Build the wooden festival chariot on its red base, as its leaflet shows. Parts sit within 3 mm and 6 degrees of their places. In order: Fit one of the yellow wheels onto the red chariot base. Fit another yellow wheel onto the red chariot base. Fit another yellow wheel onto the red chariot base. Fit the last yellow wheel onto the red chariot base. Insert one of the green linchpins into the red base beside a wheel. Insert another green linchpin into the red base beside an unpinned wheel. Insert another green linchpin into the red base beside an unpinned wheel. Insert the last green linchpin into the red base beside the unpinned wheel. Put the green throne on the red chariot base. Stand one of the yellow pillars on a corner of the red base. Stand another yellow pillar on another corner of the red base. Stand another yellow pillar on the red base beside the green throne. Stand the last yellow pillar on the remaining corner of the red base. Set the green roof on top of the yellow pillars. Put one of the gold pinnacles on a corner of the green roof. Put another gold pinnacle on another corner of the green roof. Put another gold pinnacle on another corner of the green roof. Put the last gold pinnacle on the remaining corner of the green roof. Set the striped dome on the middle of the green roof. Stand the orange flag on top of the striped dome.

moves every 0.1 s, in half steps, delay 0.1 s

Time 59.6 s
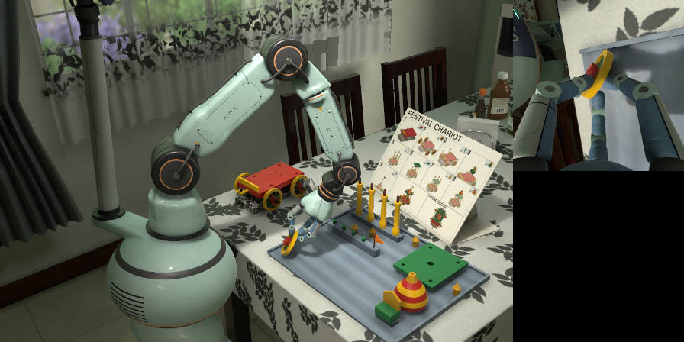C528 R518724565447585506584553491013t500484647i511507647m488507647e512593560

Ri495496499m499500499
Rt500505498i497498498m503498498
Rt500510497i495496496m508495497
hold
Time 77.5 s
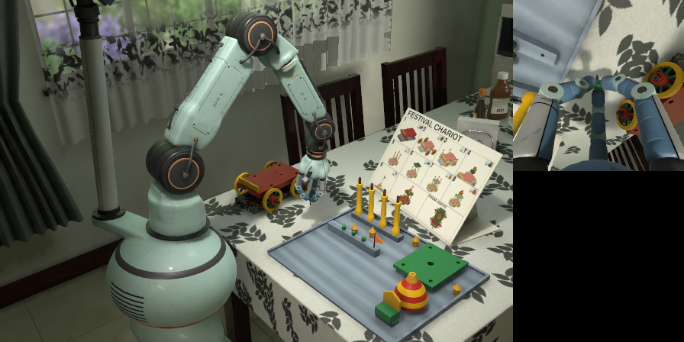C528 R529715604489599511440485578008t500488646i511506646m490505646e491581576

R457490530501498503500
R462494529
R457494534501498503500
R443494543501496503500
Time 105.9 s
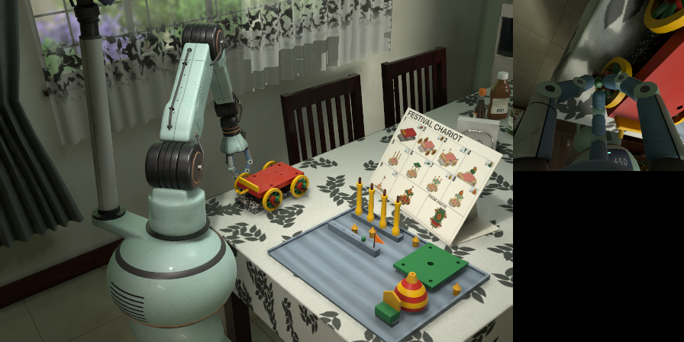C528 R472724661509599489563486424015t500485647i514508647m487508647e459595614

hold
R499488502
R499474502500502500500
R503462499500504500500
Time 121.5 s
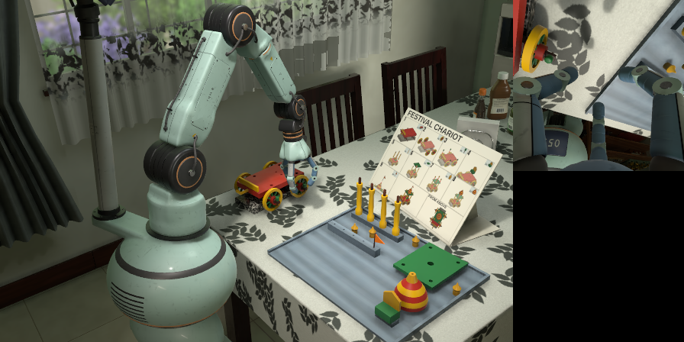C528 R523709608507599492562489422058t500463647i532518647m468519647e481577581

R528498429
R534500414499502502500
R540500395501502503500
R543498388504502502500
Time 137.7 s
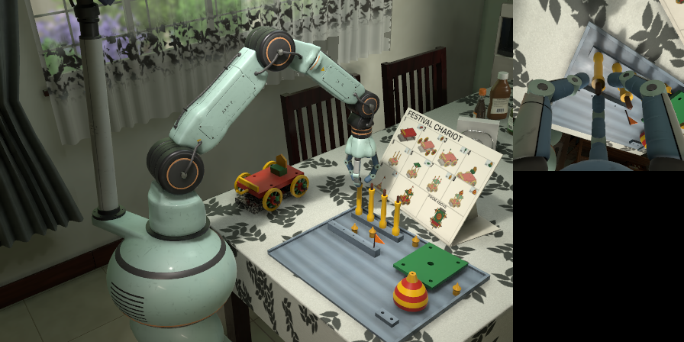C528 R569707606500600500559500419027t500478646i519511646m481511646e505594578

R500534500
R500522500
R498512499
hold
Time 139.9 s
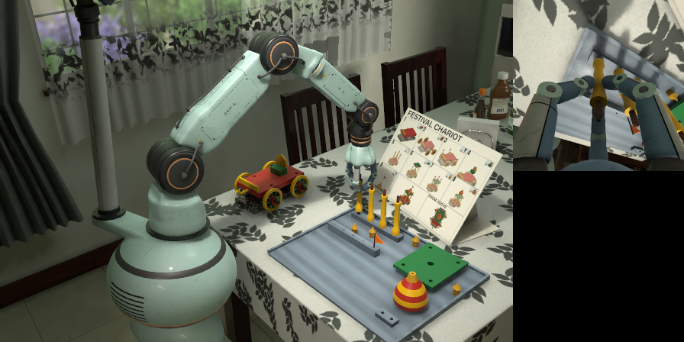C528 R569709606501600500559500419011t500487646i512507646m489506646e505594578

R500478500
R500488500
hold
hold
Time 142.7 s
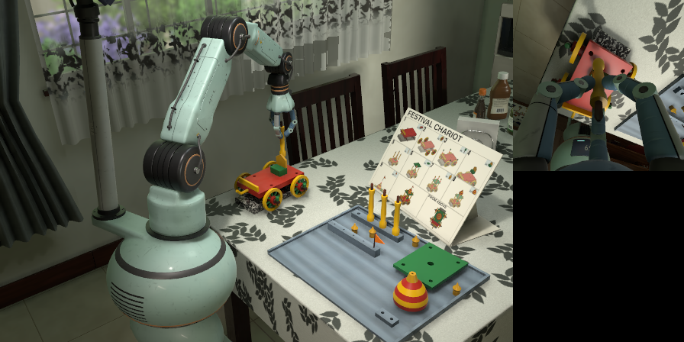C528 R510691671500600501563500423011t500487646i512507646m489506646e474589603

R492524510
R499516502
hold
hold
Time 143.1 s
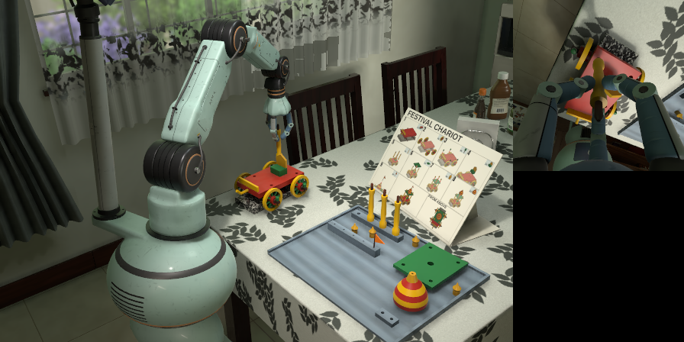C528 R509694673500600501563501423011t500487646i512507646m489506646e474591604

R499506497
R499514497
R499518497
R501518498
R500518500
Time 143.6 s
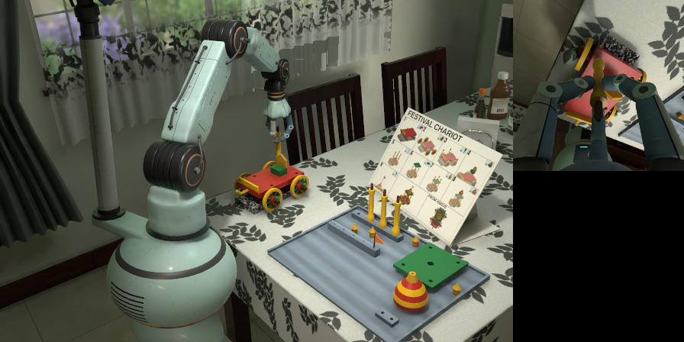C528 R508697672500600501563501423011t500487646i512507646m489506646e475592605

R500516500
R500512500
R500508500t500504498m506496497
R500506500
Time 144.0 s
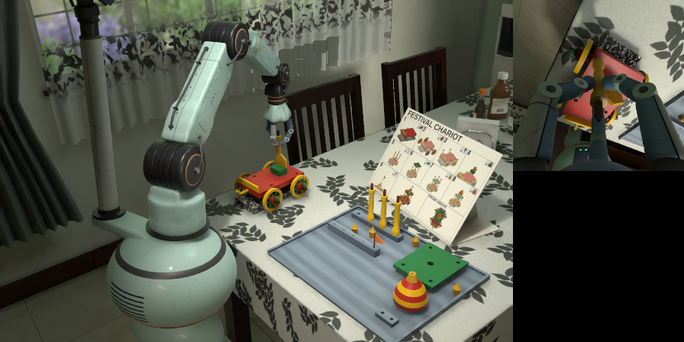C528 R508701672500600501563501423011t500487646i512507646m489506646e475593606

hold
hold
R500500500i494497497
Rt500502500i497499499m503498499
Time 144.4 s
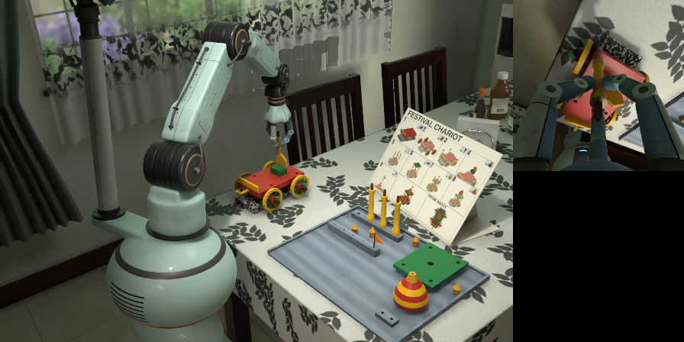C528 R508701672500600501563501423011t500486646i511507646m488506646e475593606

Rt500499500i501500500m499500500
Rt500498500i502501500m498501500
Rt500496500i504502500m496502500
Rt500493500i506504500m493504500
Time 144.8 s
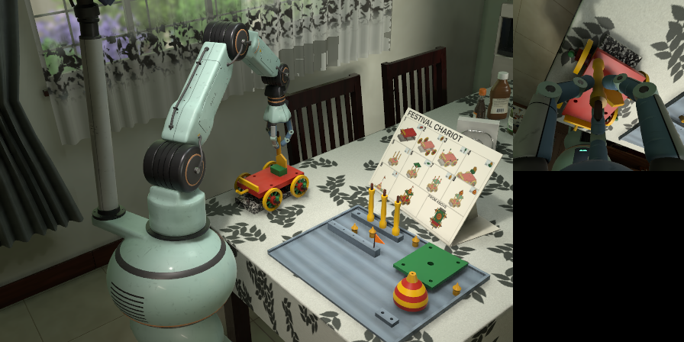C528 R508701672500600501563501423014t500485646i513507646m487507647e475593606

Rm494504500
Rm496503500
hold
hold
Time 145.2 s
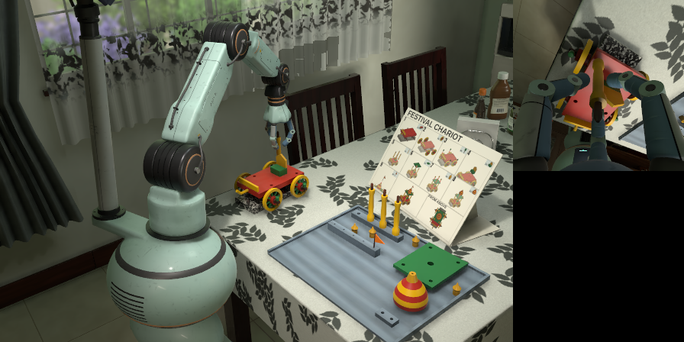C528 R508701672500600501563501423027t500478646i518511646m481510647e475593606

R500498500
R500488500
R500474500
R500450500
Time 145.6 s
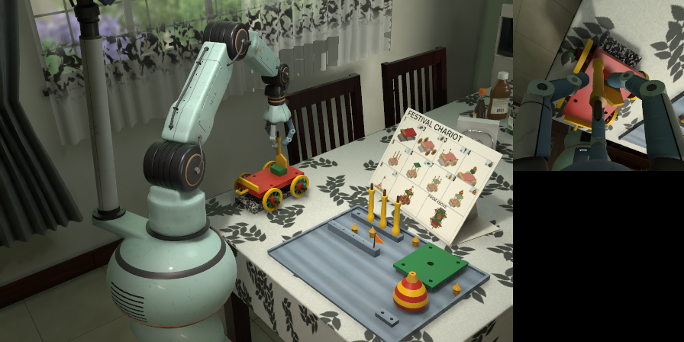C528 R508699672500600501563501423028t500478646i519511646m481511647e475592605

R503430497
R513422484
R530424465
R553434442
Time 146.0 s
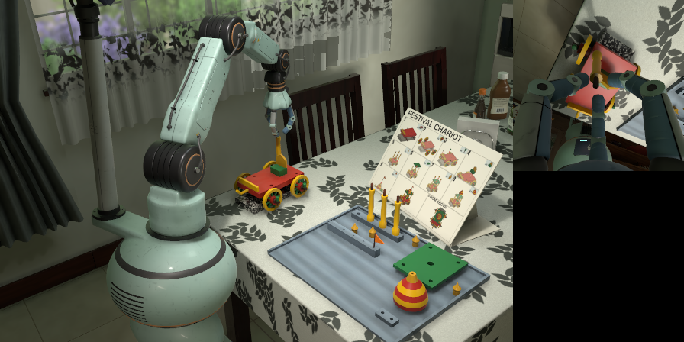C528 R511684670500600502564501423028t500478646i519511646m481511647e474585598

R569448423497502501500
R580472412
R584492407
R585504406500502500500
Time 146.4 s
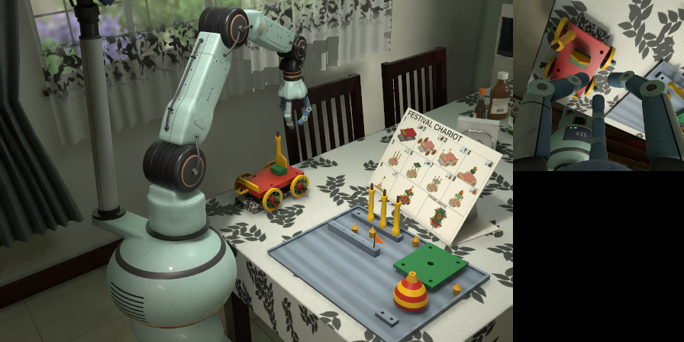C528 R526675652500600501563501422028t500478646i519511646m481511647e478579588

R586504404
R587504402498502499500
R587504402498502499500
R589506403498502499500
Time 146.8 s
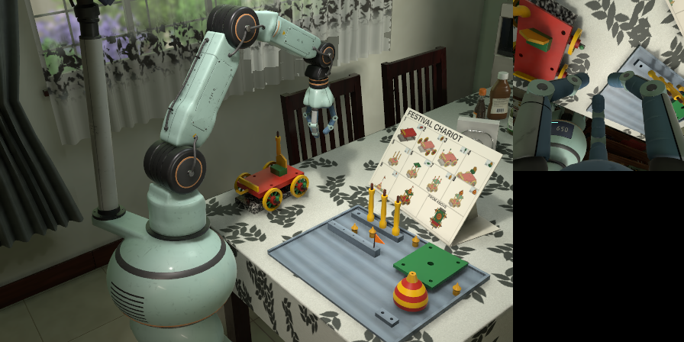C528 R545676631499600501562501421028t500478646i519511646m481511647e485579580

R589506403498502499500
R583512405498502499500
R578524411498502499500
R568546425
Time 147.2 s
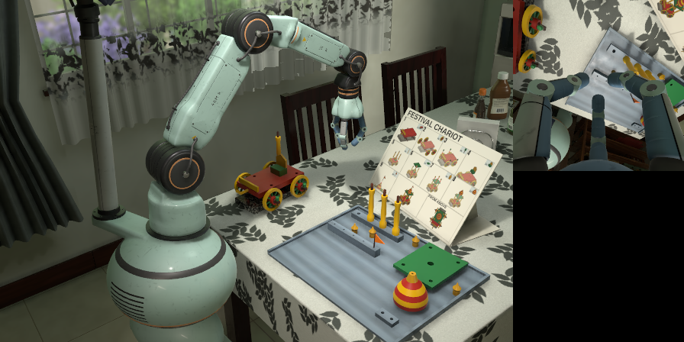C528 R564678610499600501561501420028t500478646i519511646m481511647e495582574

R557568437498502499500
R541574454
R527572468
R514556482
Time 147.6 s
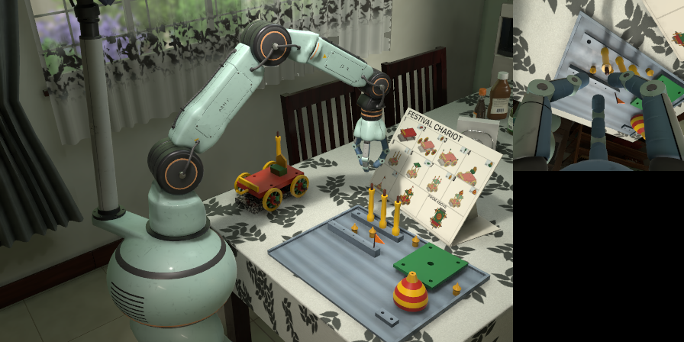C528 R575692598499600500560501420028t500478646i519511646m481511647e505590572

R505536493501500498500
R500518500
hold
hold
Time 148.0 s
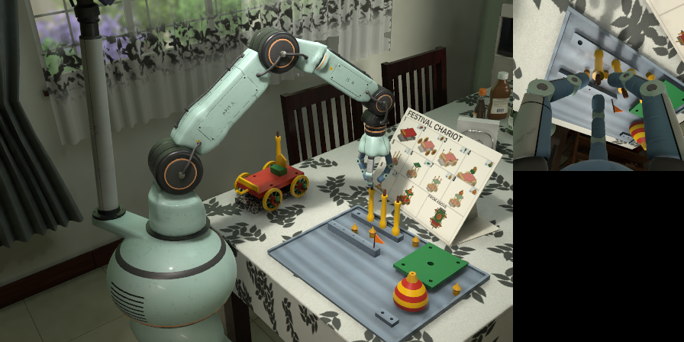C528 R576699596500600500560501420028t500478646i519511646m481511647e507592572

hold
R500508500
R500520500
R500532500
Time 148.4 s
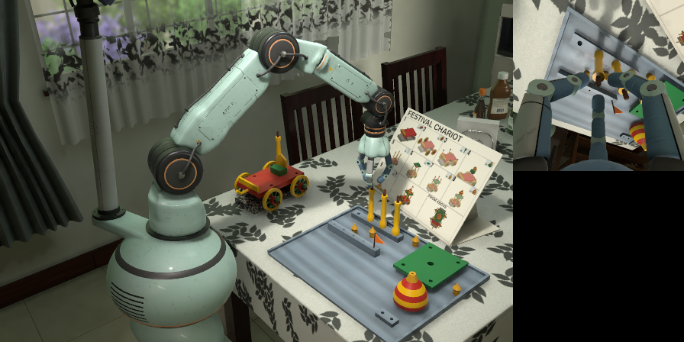C528 R576701596500600500560500420028t500478646i519511646m481511647e507593572

R500544500501502498500
R500546500
R498544499
R498536499
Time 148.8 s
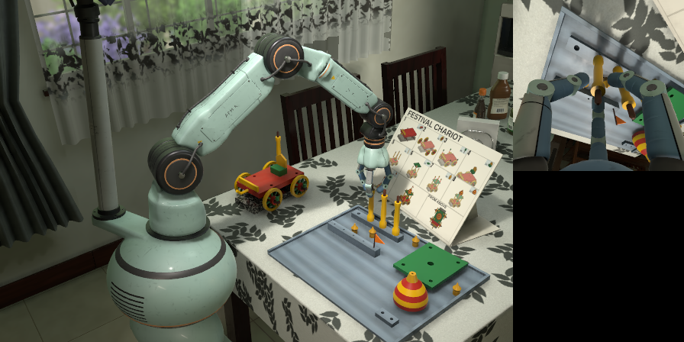C528 R576711596501600501559500419028t500478646i519511646m481511647e510597573

R500524500
R500512500
hold
hold
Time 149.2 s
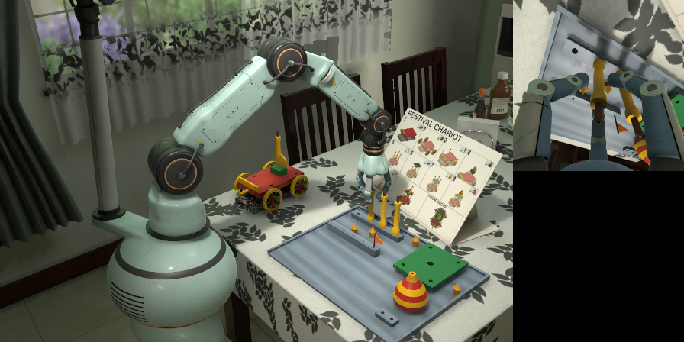C528 R576714596501600501559500419028t500478646i519511646m481511647e511599574

Rt500504500i496497500m505498500
hold
Rt500504500m505498500
Rt500504500i496498500m505497500
Rt500504500i496498500m505497500
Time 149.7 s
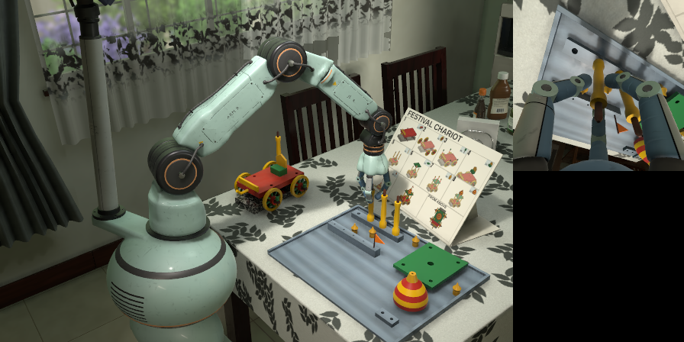C528 R576714596501600501559500419018t500483646i515508646m486509647e511599574

Rt500504500i496498500m505497500
Rt500504500i496498500m505497500
Rt500501500i498499499m502498499
Rt500504498i494497497m506496496
Rt500505497i492496495m508495495
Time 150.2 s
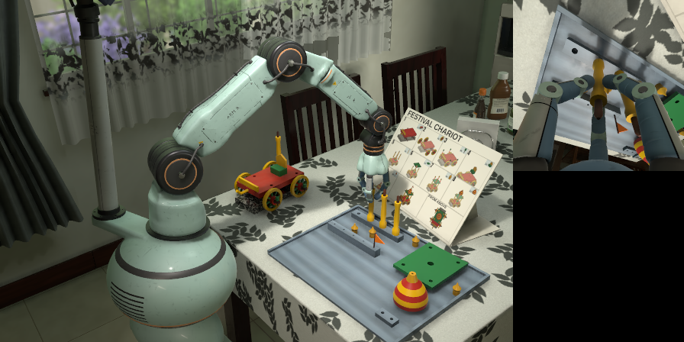C528 R576714596501600501559500419012t500485647i512507647m489507648e511598574

R500500500i493496496
R500492500m507497496
R500482500
R500472500
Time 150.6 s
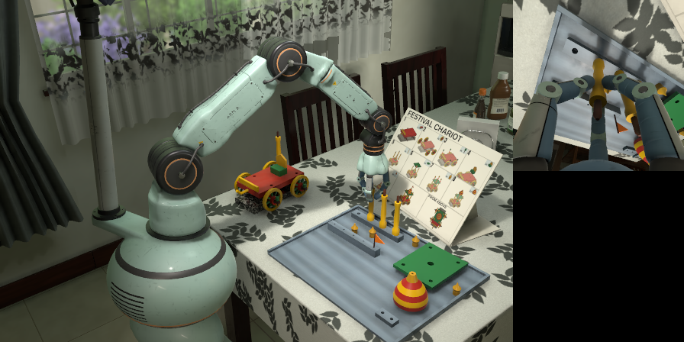C528 R576713596501600501559500419010t500486646i512507646m489506647e511597574

R500466500
R500468500
R500478500
R500490500
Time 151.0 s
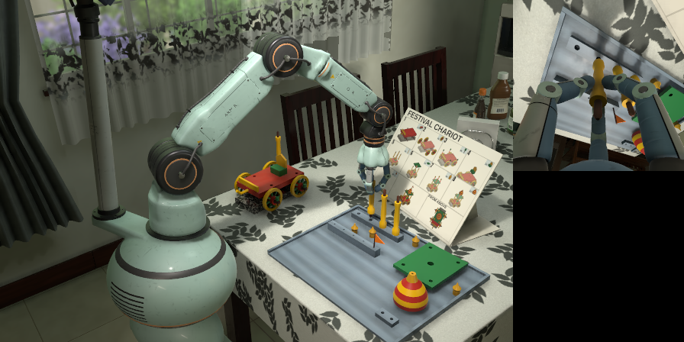C528 R576706596501600501559500419011t500486646i512507646m489506647e508594573

hold
hold
R491496507
R477492514
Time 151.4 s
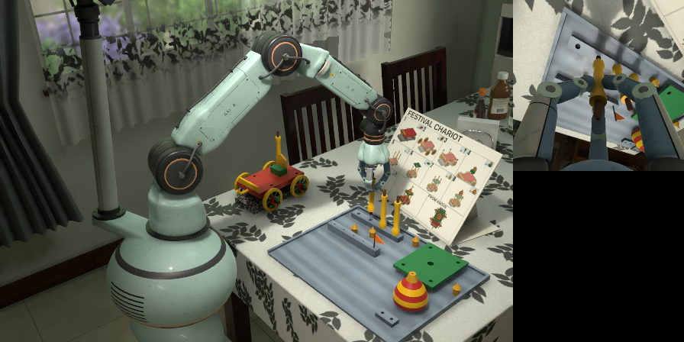C528 R576705596501600501559500419011t500486646i512507646m489506647e508594573

R453486528500498500500
R433482541
R416476556502498501500
R402474563
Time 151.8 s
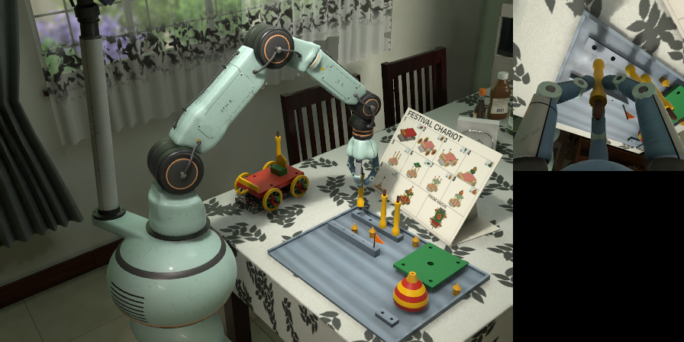C528 R565702604501600501560500420011t500486646i512507646m489506647e499587576

R400476562
R411480556499498502500
R431484545
R447488534
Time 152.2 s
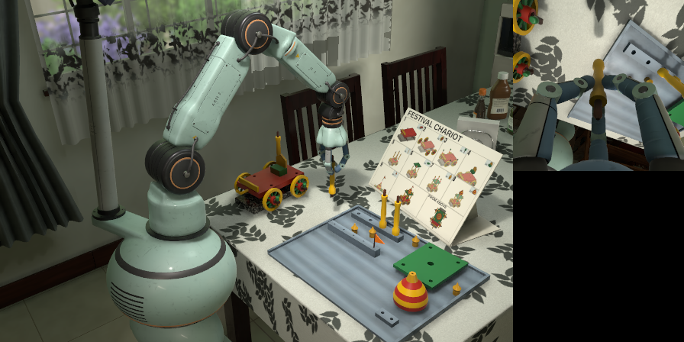C528 R544697617501600501561500421010t500486646i512507646m489506646e487580579

R449490533502500501500
R443490537502498501500
R432488543
R429488544
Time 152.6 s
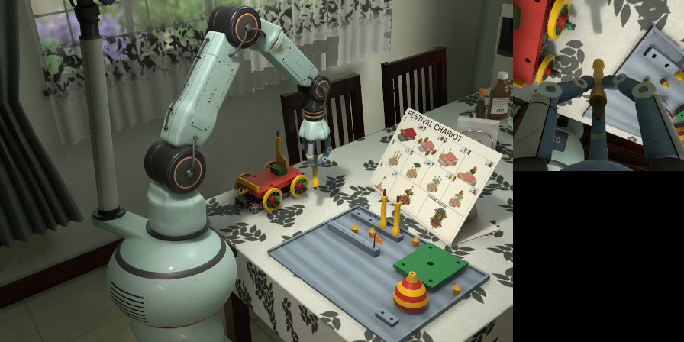C528 R532695625501600502561501421010t500486646i512507646m489506646e480576581

R441490536
R453492530502498501500
R447492534
R432490543
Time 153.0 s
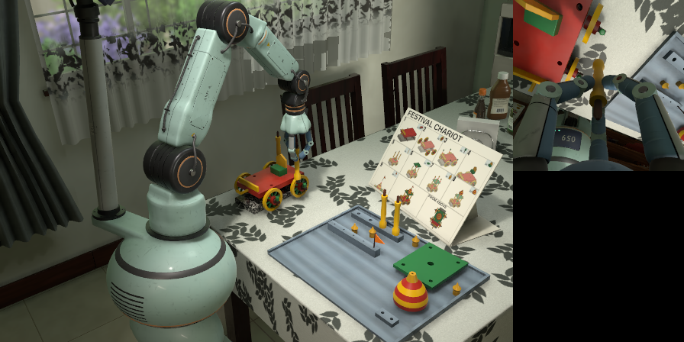C528 R519693632501600502562501422010t500486646i512507646m489506646e474574582

R419490553
R412490559502498501500
R411492558
R414494555
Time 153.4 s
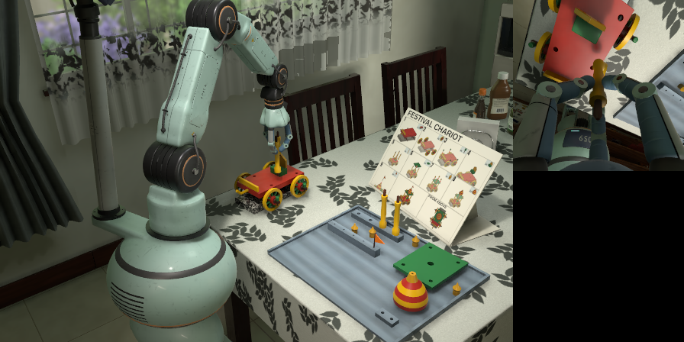C528 R501691644501600503563502422010t500486646i512507646m489506646e467573585

R427500545
R447510534502498501500
R470520520
R489524506
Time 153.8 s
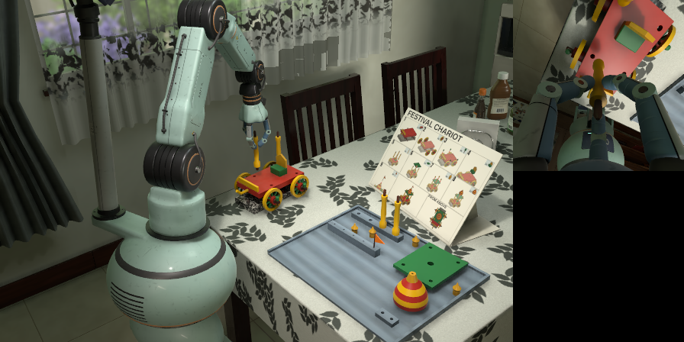C528 R487692653501600504563502423010t500486646i512507646m489506646e463574589

hold
R500504500
hold
hold
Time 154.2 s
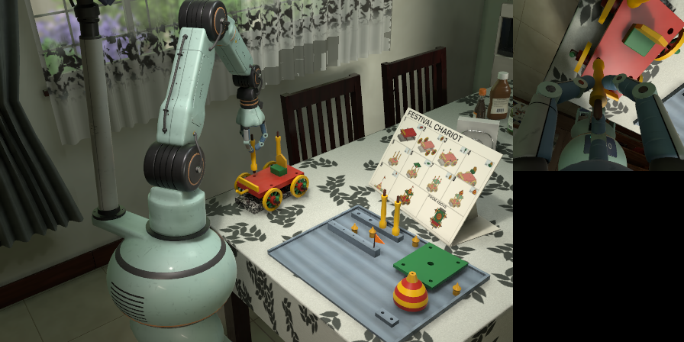C528 R486695654500600504563503423010t500486646i512507646m489506646e463575590

R500508500
R500514500
R499518502
R500518500
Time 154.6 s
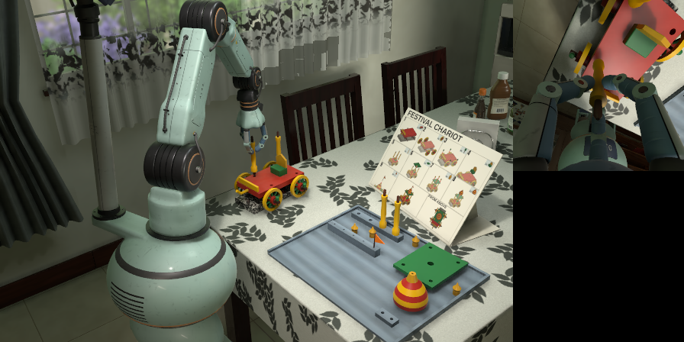C528 R486697654500600504563503423010t500486646i512507646m489506646e464576592

R500516500
R500514500
R500512500
R500510500
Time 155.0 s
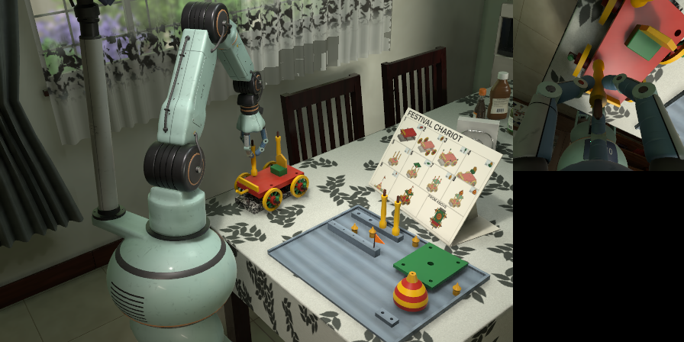C528 R486700654500600504563503423010t500486646i512507646m489506646e464577593

R500506500
hold
hold
R500500500498500499500t500504499i496497498m504498498
